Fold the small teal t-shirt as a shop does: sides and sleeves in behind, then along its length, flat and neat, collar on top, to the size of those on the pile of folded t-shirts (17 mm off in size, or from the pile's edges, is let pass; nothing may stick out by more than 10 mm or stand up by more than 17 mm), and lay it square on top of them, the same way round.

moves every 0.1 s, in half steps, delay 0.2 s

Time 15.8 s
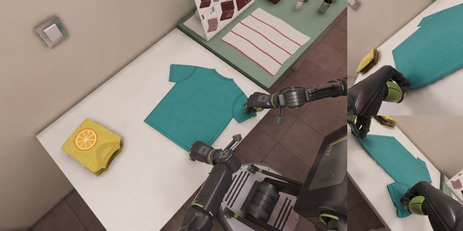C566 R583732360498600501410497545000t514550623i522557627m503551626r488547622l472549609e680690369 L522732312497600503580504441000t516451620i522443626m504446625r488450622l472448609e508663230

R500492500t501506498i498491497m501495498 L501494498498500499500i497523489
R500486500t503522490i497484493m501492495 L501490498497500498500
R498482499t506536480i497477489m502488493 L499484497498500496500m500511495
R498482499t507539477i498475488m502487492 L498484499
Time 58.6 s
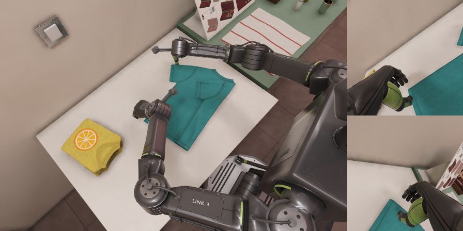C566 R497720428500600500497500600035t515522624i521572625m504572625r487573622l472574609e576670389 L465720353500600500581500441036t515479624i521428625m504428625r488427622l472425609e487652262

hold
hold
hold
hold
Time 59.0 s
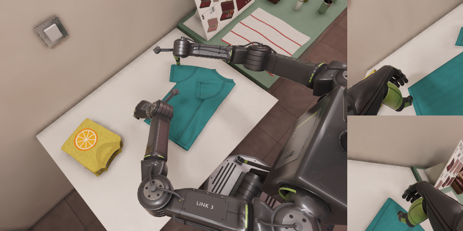C566 R498720427500600500497500600035t515522624i521572625m504572625r487573622l472574609e576669388 L466720352500600500581500441036t515479624i521428625m504428625r488427622l472425609e487653262

hold
hold
R503506499 L500506500
R501514498 L499514502
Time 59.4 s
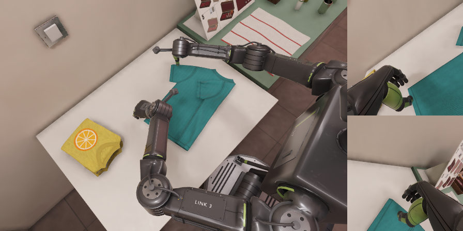C566 R498720427500600500497500600035t515522624i521572625m504572625r487573622l472574609e576670388 L466719352500600500581500441036t515479624i521428625m504428625r488427622l472425609e487653262

R501520498 L502520501
R501522498 L503520502
R504524498 L503522502
R504522498 L501522503
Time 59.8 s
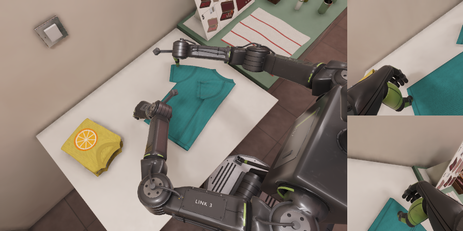C566 R498723427500600500497500600035t515522624i521572625m504572625r487573622l472574609e576670387 L465722352500600500581500441036t515479624i521428625m504428625r488427622l472425609e488654263

R503520499 L499520502
R501520498 L500518500
R501518498 L501516498
R501514498 L503514499
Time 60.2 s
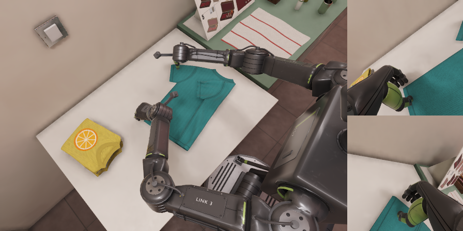C566 R498729427500600500497500600035t515522624i521572625m504572625r487573622l472574609e575672385 L465728353500600500581500441036t515479624i521428625m504428625r488427622l472425609e489658265

R503510499 L503510499500502500500
R504506498 L503506499
R504504498 L501504498
R503502499
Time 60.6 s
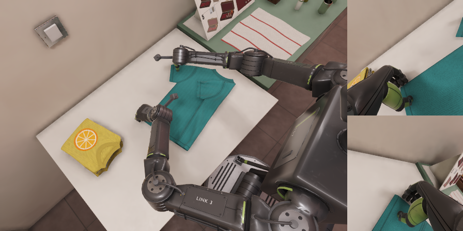C566 R498732427500600500497500600035t515522624i521572625m504572625r487573622l472574609e574673384 L465731353500600500580500440036t515479624i521428625m504428625r488427622l472425609e489659265

L502504497
Lt501500500
Rt500500501
hold
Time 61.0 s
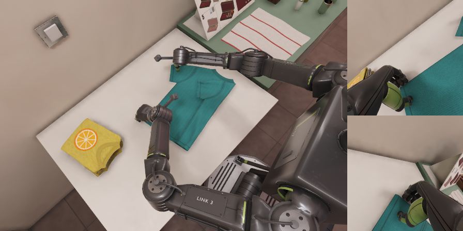C566 R498733427500600500497500600035t515522624i521572625m504572625r487573622l472574609e574673383 L465731353500600500580500440036t515479624i521428625m504428625r488427622l472425609e489659266

Ri500501500r500496500l500497500 Lr500504500l500504500
R502502497t501506499i500498500m500498500r500494500l500494500 L504504498t501493499i500503499m500502499r500506500l500506500
R501502494t500503499i500497500m500497500r500497500l500498500 L505504496t501487498i500506499m500503499r500505500
R502502492t501506499i500498500m500499500r500498500l501498500 L506504494t502483497i500508499m500504499
Rt500502500i500497500m500497500 Lt502486497i500507499m500504500r500501500
R503500495t501503500i500499500m500499500r500497500l500497500 L505502496t501490498i500506499m500505500r500503500l500503500
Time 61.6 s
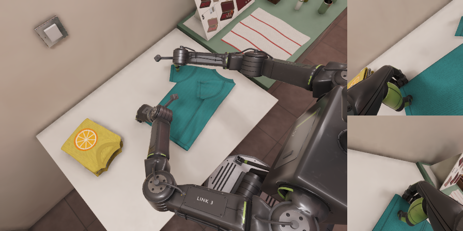C566 R498733427500600500497500600031t515524624i521570625m504570625r487568622l472570609e574673383 L466732353500600500580500440029t515474623i521431624m504429624r488432622l472431609e489659266

R504500493t501509498i500495499m500497499l500497500 L506500494t500494498i500505499m500505499r500504500l500504500
R504500493t502516496i499492498m500495499r500497500l500497500 L506500494t500495499i500505500m500504500r500504500l500504500
R503500495r500498500l500497500 L506500494t500496499m500503500r500504500l500503500
R503500495i500495499m500496499r500497500 L506500494t500496499i500504499m500503500l500503500
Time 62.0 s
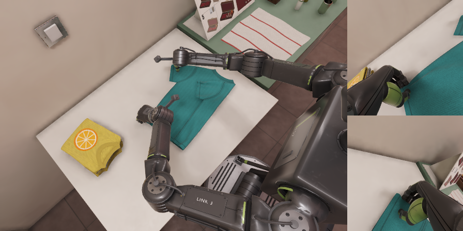C566 R498733426500600500497500600021t515531623i521567625m504568625r487566622l472568609e574674383 L466732353500600500580500440008t516460620i521439623m504436624r488436622l472434609e489659265

R501498494t500505499i500496500m500497500r500497500l500497500 L506500494t500495499i499505499m500504500r500503500l501503500
Rm500497500r500497500l500497500 Lt500496499r500503500l501503500
Rt500504500i500496500m500497500r500497500l500497500 Lt500497500
Rt500504499i500496499m500497499r500497500l500497500 Lt500500501i500503500r500503500l500503500
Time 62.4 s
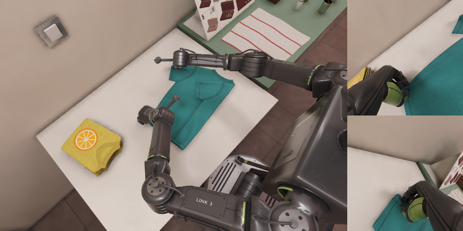C566 R498733425500600500497500600004t517542620i521560624m504563624r487562622l472564609e575674383 L467732352500600500580500440004t516458621i521440624m504439624r488440622l472438609e489659264

Rt500502500i500497500m500498500r500497500l500497500 Lt500502501i500502500
Rt499499501i500499500r500497500l500497500 Lt499503501i500501500r500502500
Rt499496502i500500501 Lt499504501l500502500
Rr500498500l500498500 Lt499504501r500501500l500501500
Rt499496501i500501500r500498500 Lt499504502i500499501m500500501
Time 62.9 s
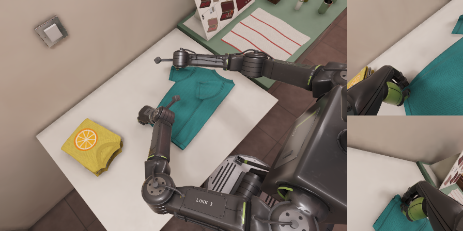C566 R498733425500600500497500600004t516540622i521559625m504560624r487557622l472559609e575674383 L467732352500600500580500440006t516462622i520441624m504440624r488444622l472442609e489659264

Rm500499501l500498500 Lm500499501
Rt500496501i500501500m500500501 Lt500503501
Lt500502501m500501500r500501500l500501500
Rt500497501 Li501501500
Rt500497501r500501500l500501500 Li501500500m500501500r500500499l500500499
R502500497i500499500m500499500r500504500l500504500 Lt500502501r500497500l500497500
Rt500501500r500500499l501500500 Lt500497499i500503499r500501500l500501500
Rt501507498i500496499m500497499r500499500 L504504498t500493498i499505498m500502499
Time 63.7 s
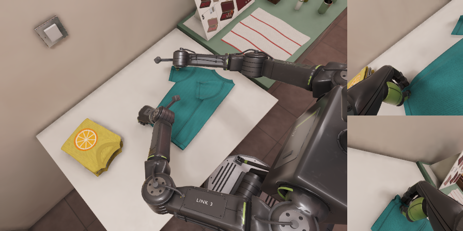C566 R498733425500600500497500600007t515538623i521560625m504560625r487556622l472557609e575674383 L467731352500600500580500440008t515464624i521440625m504441625r488445622l472443609e489659264

Rt501513495i500493497m500496498r500497500l500498500 Lt501491497i499506498m500503499
R504500498t501512496i500494498l500499500 Lt501493498
Lt501494498
L502502497t501489496i500507498m500503499
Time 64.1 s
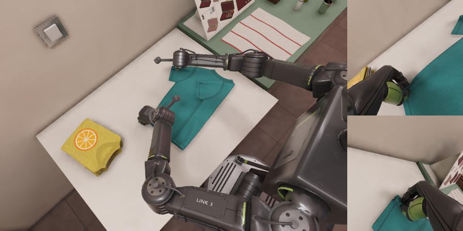C566 R498733424500600500497500600001t516542622i521558624m504558624r487556622l473557609e575674383 L467732352500600500580500440003t515460623i521442625m504442625r488446622l472444609e489659264

Rt501509497i500494498m500497499l500499500 Li500508498
Rr500499500
R502500497 Lt501489496r500501500
Ri499493498 L504502498m500504499l500501500
Rm501496499 Li499508497
Li499509497
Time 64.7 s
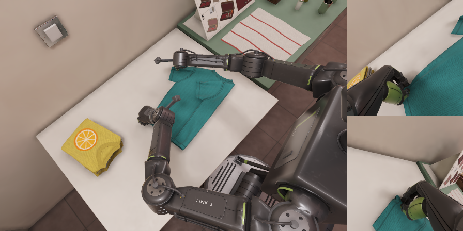C566 R498733424500600500497500600000t516543622i521558625m504557624r487554622l472556609e575675383 L468732352500600500580500440001t515458622i521442625m504442625r488446622l472444609e489659264

Rt501509497l500499500 Lr500501500
Rr500499500
Rt501510496 Lt502489496
Ri500492498m500496499
R504494498 L502500497
R505488496t501510496 L502496497l500501500
R505480496t501510496i499492497m500496498r500499500l500499500 L504490498m500504498
R505474496 L504486498i500510497
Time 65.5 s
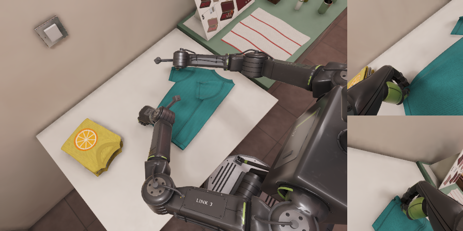C566 R498733424500600500497500600000t516544622i521557625m504556625r487553622l472555609e575675384 L468732352500600500580500440000t515458622i521442625m504443625r488447622l472445609e489659264

R505476496 L502484497
R505480496 L502486497
R504486498 L503490499t501489496m501504499r500501500
R501492498
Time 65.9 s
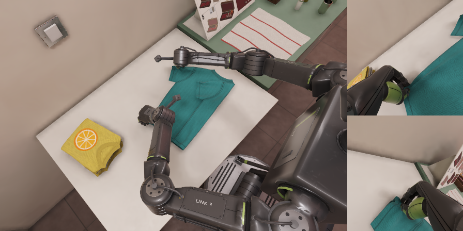C566 R499728424500600500497500600000t516544622i521557625m504555624r487552622l472554609e577674386 L468729351500600500580500440000t516457622i521443626m504444624r488447622l472446609e488658263

hold
L501498498l500501500
Lt501488495i499510496
Lm500504498
R504496498
R506486497498494503500 L502496497501498503500
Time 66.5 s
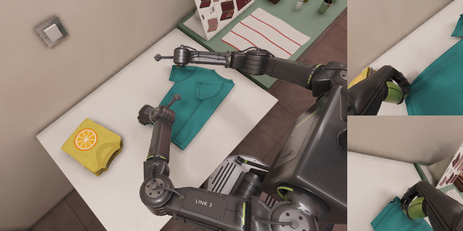C566 R499727423500600500497500600000t516544622i521557625m504555624r487552622l472554609e577674386 L468729351500600500580500440000t516457623i521443625m504444625r488448622l472447609e488657263

R509474496495486509500 L502492497501498505500
R511470493494482510500 L504490498501500505500
R514474492495482509500 L505490496502500508500
R512478491495482509500e534500525 L506492494502498508500
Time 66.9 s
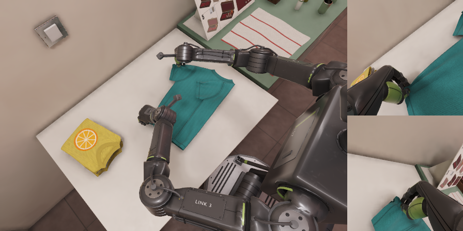C566 R500724423496600497491502600000t516544622i521557625m504555624r487552622l472554609e581675389 L468728351497600500581502441000t516457622i521443625m504444625r488448622l472447609e488657262

R512480491497484510500 L505492496501498505500
R512480491497484510500 L505492496501498505500
R515480490497484510500 L506490494501498505500
R516480489497484510500 L509492493500500507500
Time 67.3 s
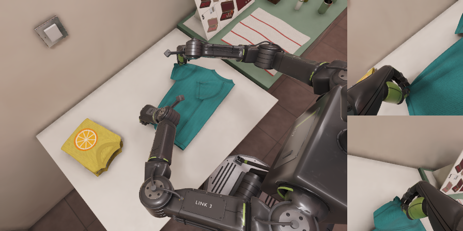C566 R502720421490599494478504597000t516544622i521557625m504555624r487552622l472554609e589676394 L469726351493600502581507442000t516457622i521443625m504444625r488448622l472447609e488657262

R517482487497484510500 L508492495500498507500
R516482489497484510500 L508494495501498505500
R517484487498484511500 L508494495501500505500
R517484487498486511500 L507494492501500505500
